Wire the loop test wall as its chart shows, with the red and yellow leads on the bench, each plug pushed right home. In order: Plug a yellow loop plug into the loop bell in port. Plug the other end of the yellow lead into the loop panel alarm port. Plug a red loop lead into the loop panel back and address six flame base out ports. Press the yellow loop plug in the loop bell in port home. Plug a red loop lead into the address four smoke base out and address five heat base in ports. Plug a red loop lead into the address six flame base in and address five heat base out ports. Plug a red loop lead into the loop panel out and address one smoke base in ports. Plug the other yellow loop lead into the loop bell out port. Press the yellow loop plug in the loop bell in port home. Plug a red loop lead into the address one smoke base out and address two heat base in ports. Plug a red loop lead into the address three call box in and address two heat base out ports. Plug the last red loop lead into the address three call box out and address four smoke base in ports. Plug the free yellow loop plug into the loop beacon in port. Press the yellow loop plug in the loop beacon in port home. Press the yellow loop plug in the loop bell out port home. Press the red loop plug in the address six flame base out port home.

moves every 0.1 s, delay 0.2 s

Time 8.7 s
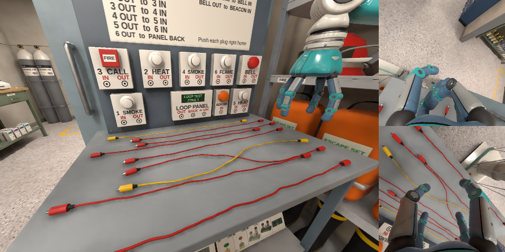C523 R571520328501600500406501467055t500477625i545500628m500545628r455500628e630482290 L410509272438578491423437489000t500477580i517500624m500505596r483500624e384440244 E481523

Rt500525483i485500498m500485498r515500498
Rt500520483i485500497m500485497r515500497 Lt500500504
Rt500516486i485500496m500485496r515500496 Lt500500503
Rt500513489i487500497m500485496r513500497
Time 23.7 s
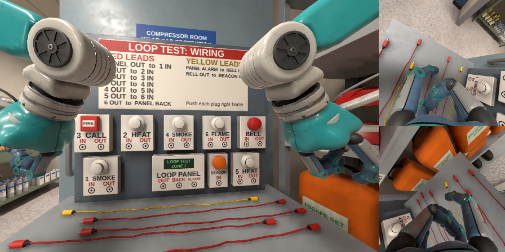C500 R562518301561578513424563484000t500524580i517500623m500495596r483500623e590437280 L430519299438578512424437515000t500476580i517500624m500505596r483500624e397450282 E500500

R501499499t500500504 B504510529
Lt500500504 B503511521
B502512511
R501498498 L502498499 B501513505
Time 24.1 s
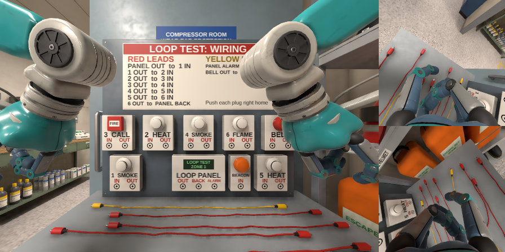C500 R562518301561578513424563484000t500524580i517500623m500495596r483500623e589437282 L430518299438578512424437515000t500476580i517500624m500505596r483500624e396450280 E500500

R501498497
Rt500500505
Lt500500505
hold
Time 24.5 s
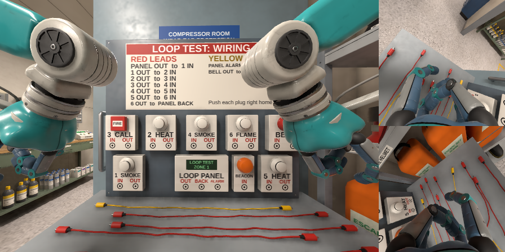C500 R563518301561578513424563484000t500524580i517500623m500495596r483500623e589437282 L430518299438578512424437515000t500476580i517500624m500505596r483500624e396450281 E500500

hold
hold
Rt500500504 L500499499
Rt500499504 Lt500501504
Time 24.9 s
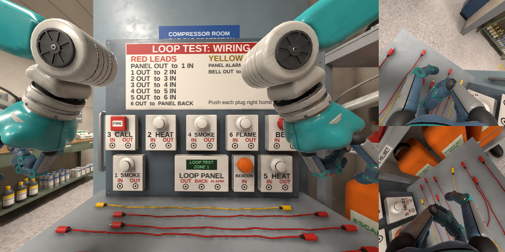C500 R563518301561578513424563484000t500524580i517500623m500495596r483500623e589437282 L430518300438578512424437515000t500476580i517500624m500505596r483500624e396450281 E500500

hold
B500500500 E500502
Lm500506490 E500517
Rt500500505 Lt500500505 E500546
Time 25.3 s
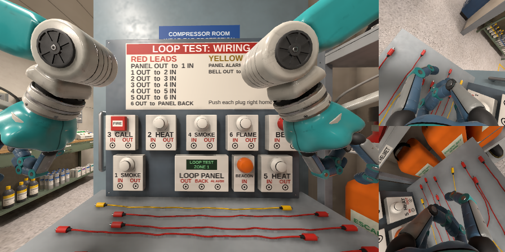C500 R563518301561578513424563484000t500523580i517500623m500495596r483500623e589437282 L430518300438578512424437515000t500476579i517500624m500505596r483500624e396450281 E500500

Rm500494490 E500578
E500600
E500602
E500584
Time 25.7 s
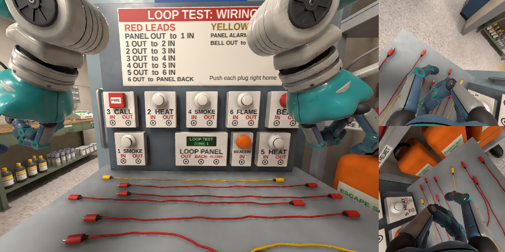C515 R563512300561578513424563484000t500523580i517500623m500495596r483500623e589431281 L430512299438578512424437515000t500476580i517500624m500505596r483500624e396444280 E500515

Rt500500504 Lm500506491
hold
Lt500501504
hold
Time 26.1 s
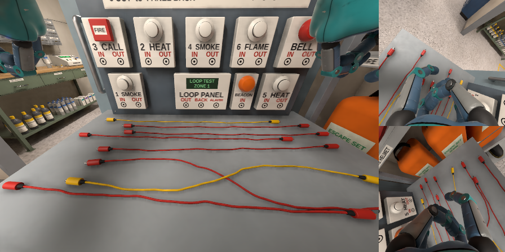C532 R563506301561578513424563485000t500524580i517500623m500495596r483500623e589424282 L430505300438578512424437515000t500476580i517500624m500505596r483500624e396437281 E500531

hold
Rt500500505
Lt500500505
R500500501 L500500501m500506490
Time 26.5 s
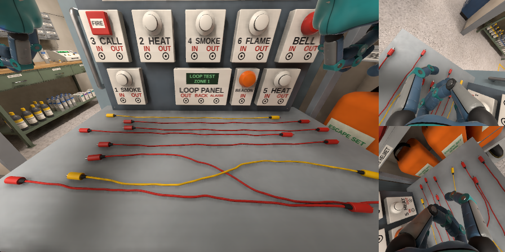C532 R563505301561578513424563485000t500524580i517500623m500495596r483500623e589424282 L430505300438578512424437515000t500477579i517500624m500505596r483500624e396437281 E500532

R501504506502501500500 L500504507502499500500e505497501
R503510513504502500500 L501510515504498500500e509498504
R505518523505503501500t500500504 L502517526506498499500e511505508
R507524533507504501500t500499504 L502524535507497499500t500500504
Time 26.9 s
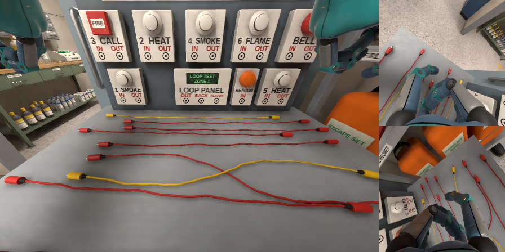C532 R563508304562577514423563488000t500524580i517500623m500495596r483500623e589426283 L430508304438577513423437512000t500476580i517500624m500505596r483500624e399436282 E500532

R508530541509505501500 L501530544509496499500
R509534545511506501500 L502534548511495499500
R509535546512506501500t500500505 L502535549511495499500
R509535546511506501500e489530514 L502534550511496499500
